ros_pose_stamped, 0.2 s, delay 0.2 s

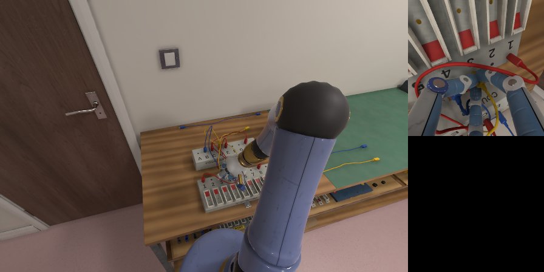R 425 -58 853, 28 41 -87, 59 64 49, 3, tips 0 -5 143, 11 1 146, -12 6 146. Base. Head -15 44. Camera 18 129 1509, 70 -19 -69, -26 -97 0
pose: {position: {x: 0.4254, y: -0.0585, z: 0.8534}, orientation: {x: 0.342, y: 0.904, z: 0.251, w: 0.058}}
gripper: {position: 0.0032}
thumb: {thumb_x: 0.0000, thumb_y: -0.0046, thumb_z: 0.1429}
index: {index_x: 0.0109, index_y: 0.0015, index_z: 0.1459}
middle: {middle_x: -0.0118, middle_y: 0.0063, middle_z: 0.1460}
base: {forward: 0.0000, left: 0.0000, turn_left: 0.000}
head: {pan: -0.264, tilt: 0.766}

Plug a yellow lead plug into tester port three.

pose: {position: {x: 0.4273, y: -0.0560, z: 0.8524}, orientation: {x: 0.342, y: 0.904, z: 0.249, w: 0.056}}
gripper: {position: 0.0296}
thumb: {thumb_x: 0.0000, thumb_y: -0.0225, thumb_z: 0.1467}
index: {index_x: 0.0206, index_y: 0.0120, index_z: 0.1462}
middle: {middle_x: -0.0197, middle_y: 0.0115, middle_z: 0.1465}
base: {forward: -0.0001, left: 0.0000, turn_left: 0.000}
